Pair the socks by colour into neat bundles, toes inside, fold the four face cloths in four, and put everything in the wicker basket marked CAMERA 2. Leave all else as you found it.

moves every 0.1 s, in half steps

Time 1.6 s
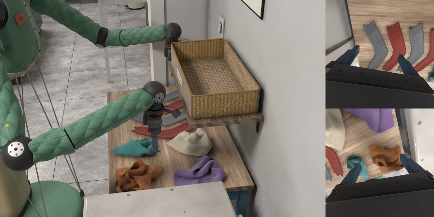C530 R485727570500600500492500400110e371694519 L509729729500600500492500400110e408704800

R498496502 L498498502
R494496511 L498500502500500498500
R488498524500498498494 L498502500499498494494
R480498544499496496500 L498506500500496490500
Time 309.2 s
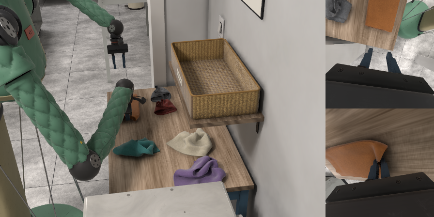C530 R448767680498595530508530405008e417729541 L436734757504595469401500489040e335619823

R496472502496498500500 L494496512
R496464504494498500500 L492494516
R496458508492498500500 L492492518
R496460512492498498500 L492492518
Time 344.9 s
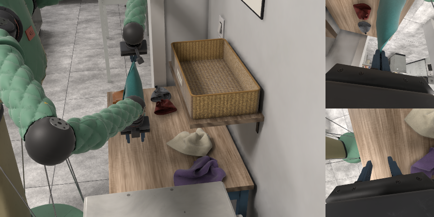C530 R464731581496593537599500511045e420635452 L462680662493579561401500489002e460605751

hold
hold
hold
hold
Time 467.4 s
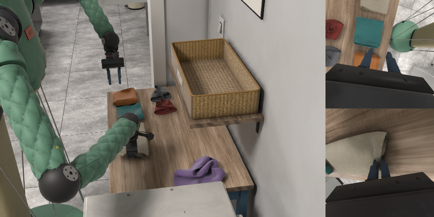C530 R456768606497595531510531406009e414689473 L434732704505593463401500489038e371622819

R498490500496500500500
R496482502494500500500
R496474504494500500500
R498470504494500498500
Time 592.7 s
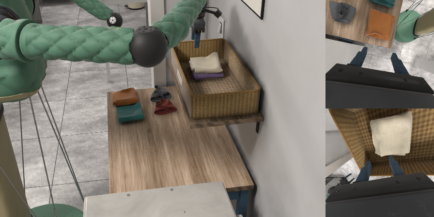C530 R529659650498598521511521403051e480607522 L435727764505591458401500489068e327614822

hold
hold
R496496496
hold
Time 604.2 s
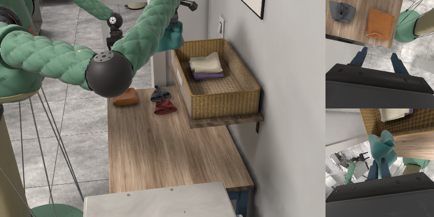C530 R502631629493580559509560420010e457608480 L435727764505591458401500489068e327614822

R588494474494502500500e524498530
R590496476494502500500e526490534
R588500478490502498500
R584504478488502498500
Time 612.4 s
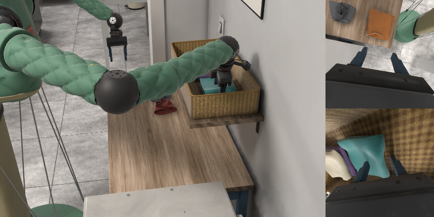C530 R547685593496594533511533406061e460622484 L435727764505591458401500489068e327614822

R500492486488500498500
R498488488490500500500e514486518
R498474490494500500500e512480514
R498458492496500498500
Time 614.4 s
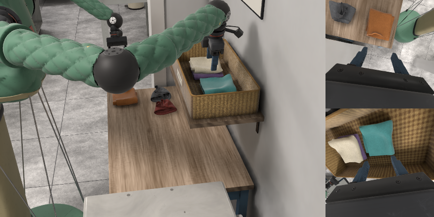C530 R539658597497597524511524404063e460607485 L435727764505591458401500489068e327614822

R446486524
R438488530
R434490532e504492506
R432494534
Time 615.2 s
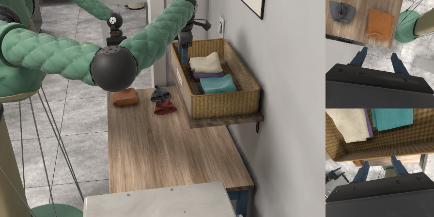C530 R511656612498597524511524404063e459606484 L435727764505591458401500489068e327614822

R420512544e516504520
R426516548500498502500e522504528
R434520550e526506534
R440530554e530514540
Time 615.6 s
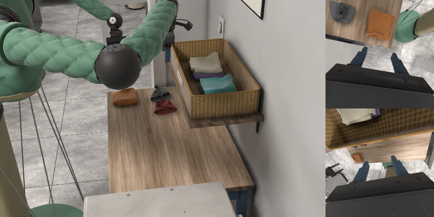C530 R496660623497597523512524404063e462606488 L435727764505591458401500489068e328614822

R446540556500498500500e534518550
R452550556e536526556
R454560558500498500500e536532556
R456564560e538532564
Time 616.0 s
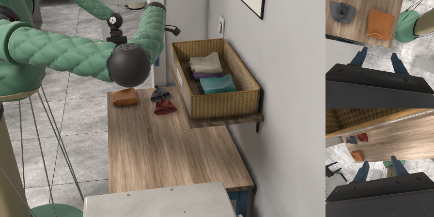C530 R485671636497597523513523404063e469610498 L435727764505591458401500489068e328614822

R456570564
R458564566500498500500
R458566566498498500500
R462562566
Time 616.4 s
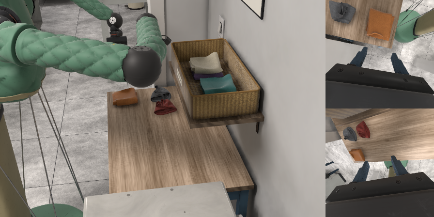C530 R477686650496597522514522404063e476618512 L435727764505591458401500489068e327614822

R460562570e530542586
R458560574e528542592
R458564578e526544596
R462564578
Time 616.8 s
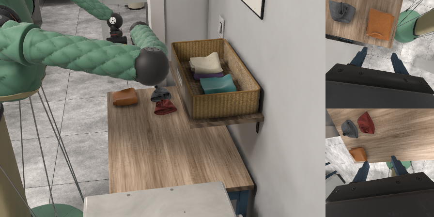C530 R469700666496598521514522403063e482627530 L435727764505591458401500489068e328614822

R462560580500498498500
R464562576
R462562576e508546594
R464562574500500500500
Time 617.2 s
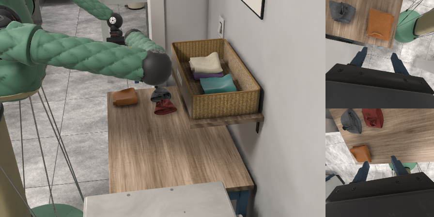C530 R461714684496598521515521403063e485637550 L435727764505591458401500489068e327614822

R468558570
R468560566
R470558558
R472560552e488544572
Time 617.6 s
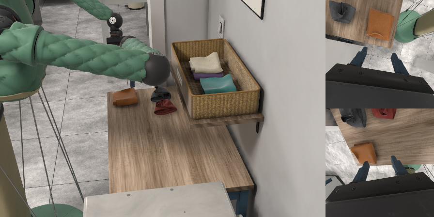C530 R454727698496598520515521403063e483647566 L435727764505591458401500489068e327614822

R474558546e488536566
R476554542500498498500e486538558
R478552538e482544556
R480552536500500500500e482542552
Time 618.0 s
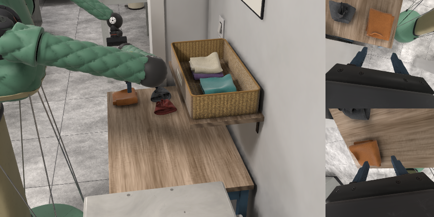C530 R450740708497598520516520403063e481655578 L435727764505591458401500489068e328614822

R480552532e480542548
R482554528e480540546
R484550524e480534542
R486538518
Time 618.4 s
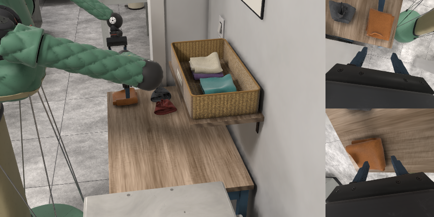C530 R446752715496598520516520403063e477662586 L435727764505591458401500489068e328614822

R490526512
R496514504
hold
hold
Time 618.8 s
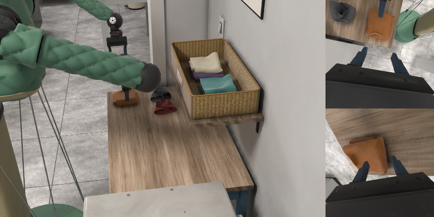C530 R445756717496598520516520403063e475665588 L435727764505591458401500489068e328614822

hold
R496506502
R494518504
R492528506
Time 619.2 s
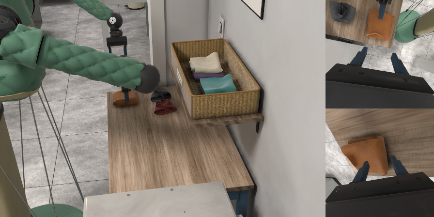C530 R444759717496598520516520403063e475666589 L435727764505591458401500489068e328614822

R494532506
R494532504
R496526500e490514518
R500518498
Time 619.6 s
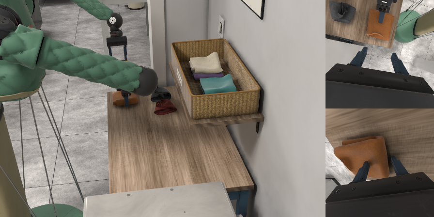C530 R444766719496598520516520403063e473670590 L435727764505591458401500489068e328614822

R500512498500500500492
R496508500502500500500
R496502504506500500483
R496502508510500500500
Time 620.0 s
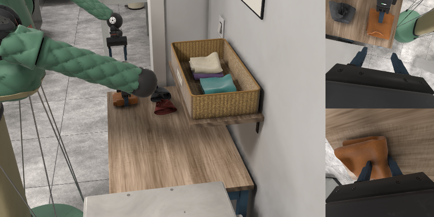C530 R444767719496597523516523404046e472671590 L435727763505591458401500489068e328614822

R498502510512500502490
R496502510516500504500
R496500508518500504492
R496502510524500502500
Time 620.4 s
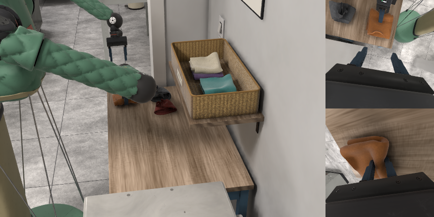C530 R443767721494594534515534407029e471675586 L435727763505591458401500489068e328614822

R496502510528500504496e488532466
R496504508530500506500e486536464
R496504510532500504494e480542462
R496506510532500504500e476544462
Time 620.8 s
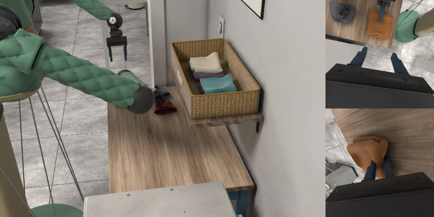C530 R443766722492585552514553416022e469681576 L435726763505591458401500489068e328614822

R496508512532500506490e476542466
R496508510526502506500
R496506506516500502492
R496506508510500502500
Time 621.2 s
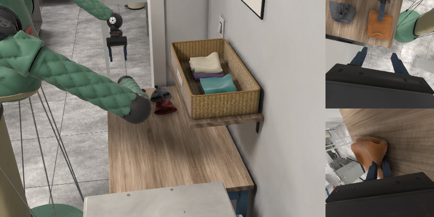C530 R443766723490577563513564424014e466687569 L435727763505591458401500489068e328614822

R494504508506500502493
R494502506504500500493
R494502506502500500493
R496502504
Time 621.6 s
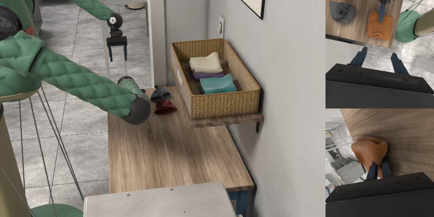C530 R443766724490576564512565425013e465688568 L435727764505591458401500489068e328614822

hold
hold
R496496502
R496488504
R496476504500500500500
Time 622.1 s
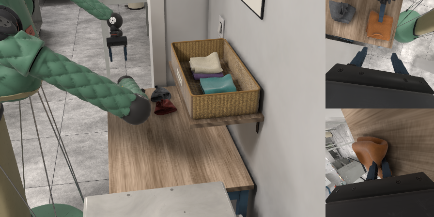C530 R443765725489576564512565425013e465688569 L435727764505591458401500489068e328614822

R498466502498500500500
R498460500498500498500e516472516
R498456500496500498500e518468518
R498452502494500500500
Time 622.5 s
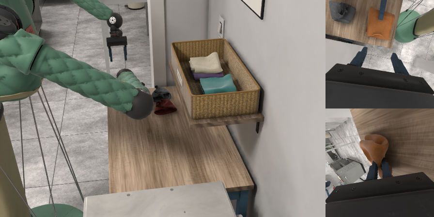C530 R443757725490578562512563423013e468683570 L435727764505591458401500489068e328614822

R498448502494498500500
R500442502494498498500
R504442500494500498500e522460518
R504440494e522458512
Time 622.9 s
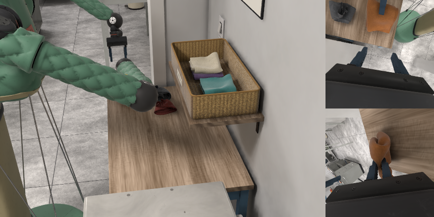C530 R444746726491581558513559420012e472676572 L435727764505591458401500489068e328614822

R510438486496500500500
R512436474496500500500
R516432462496502500500
R518432452496502500500e522450470
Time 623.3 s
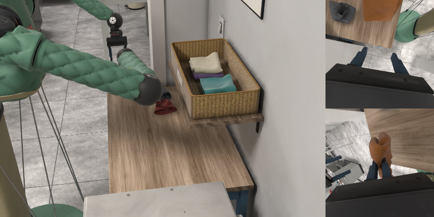C530 R447732720491582556512557418012e476667568 L435727764505591458401500489068e328614822

R522432448496500500500
R522432448
R522430446498500500500
R522430444e514448454
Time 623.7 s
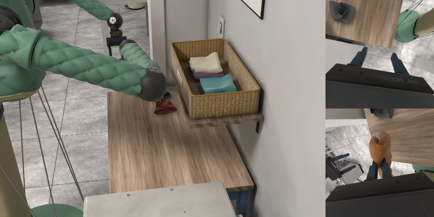C530 R452718709492583555512555417012e480657557 L435727764505591458401500489068e328614822

R522428440
R522430436500502500500
R524426430
R524428428e500448434
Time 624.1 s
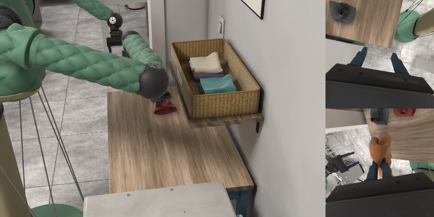C530 R458703695493583555511555417012e481646542 L435727764505591458401500489068e327614822

R526428428e498446432
R528424426502500500500e492448428
R524426426e488452428
R528422428
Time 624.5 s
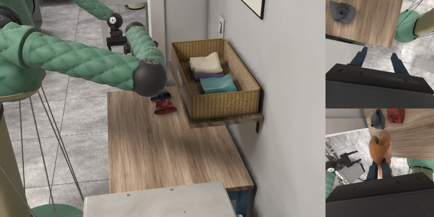C530 R464688679492583555511556418012e480634525 L435727764505591458401500489068e327614822

R526424432 L498498498500500500504
R526420434502502500500 L500498496502500500500
R526416438504502500500 L504498492504500500506
R524418442504500502500e478462444 L512498486506500500500
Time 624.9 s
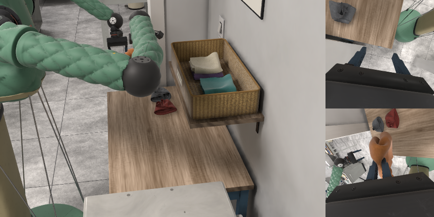C530 R470671666493582557510557419012e475625510 L435727763505591460401500489074e328614822

R522414442504500502500e478456450 L518498484506500500500
R524414444504502500500 L522498478506500500500e540520502
R526414444504502500500 L526500474506500500505
R530412444506500500500 L530500472506500500500
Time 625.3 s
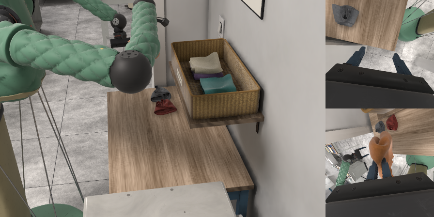C530 R476653654493580559509559420012e469615497 L441727758504593464401500489079e334617823

R530424444506500502500 L530504472506500502504
R536426446 L532502472506500500500
R540432448 L534504474506500500504
R550436448502500500500 L536506472508500500500
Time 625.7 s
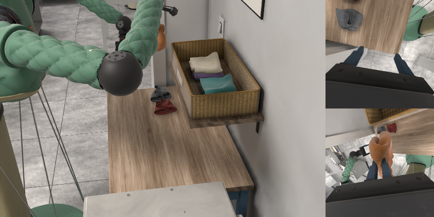C530 R484638643493579561509561421013e463611488 L449729753504595468401500489087e343621823

R558442450 L540508468510500500504
R564460452 L542508468510500500500
R568476456498500500500e498492498 L544508468510500502504
R574488460496502498500 L542508468510500502500
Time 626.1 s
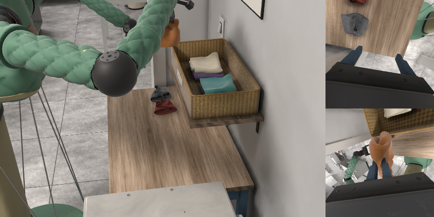C530 R499631634492580560509560421012e459609484 L458731746502597475401500489095e355627821

R582490462494502498500 L544508468510500500504
R586494464494500498500 L544508470510500500500
R586494468494500498500 L544510470510500500503e576522482
R584498472492500498500e526494536 L540512472510500500500
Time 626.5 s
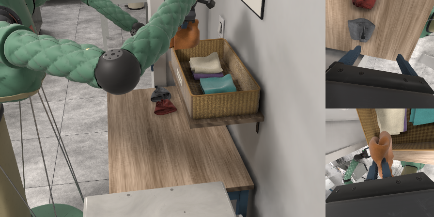C530 R518630627493582556509557418012e461608486 L468734740502598482401500489102e369631818

R582502474488500498500e528486540 L538510474508500500500
R582508474486502498500 L536512478508500500503
R578516476486502498500 L536516480508500500506
R568520480486500498500 L534512482508500500500
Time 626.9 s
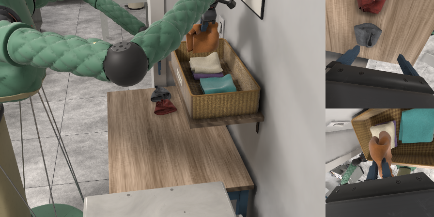C530 R536633622494587548509549413012e466606492 L476738736501599487401500489108e380635815

R554526484486500496500 L530512482506500500500
R538532486486500496500 L526512484506500500500
R524536488484500496500e520496534 L522512486
R518544490482500498500 L522510488504500500500
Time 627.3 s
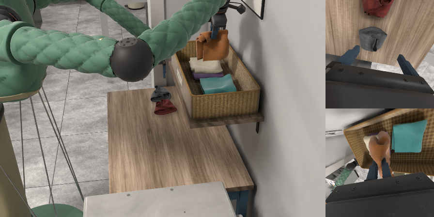C530 R544641620495592538510539408012e469605498 L482741733501600490401500489108e388638812

R512546492482502498500 L520510490504500500500
R508546494486500498500 L514508492504500500500
R504534494490500498500 L508504496
R498516496494500498500 L504500496
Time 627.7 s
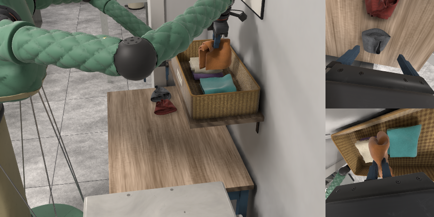C530 R546650619496595530510530405012e471606501 L485743732501600492401500489108e392640809

hold
hold
hold
hold
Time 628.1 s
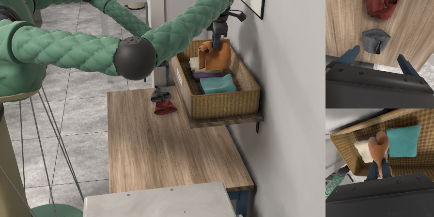C530 R546650619497596529511529405012e471606501 L485743732501600492401500489108e392640809

hold
hold
hold
hold
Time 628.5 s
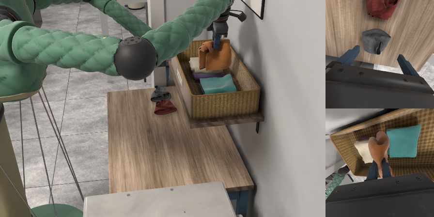C530 R546650619497596529511529405012e471606501 L486743732501600492401500489108e392640809

R496506496
R498518496
R498532496
R498538494e510518516
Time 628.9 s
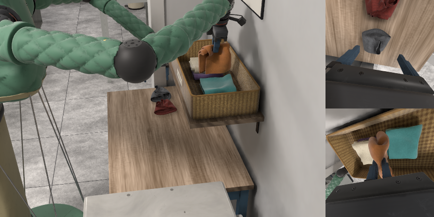C530 R546655619496596529511529405012e471608501 L485743732501600492401500489108e392640809

R498536492
R500526492
R498522486502500500500 L496496498
R498516482
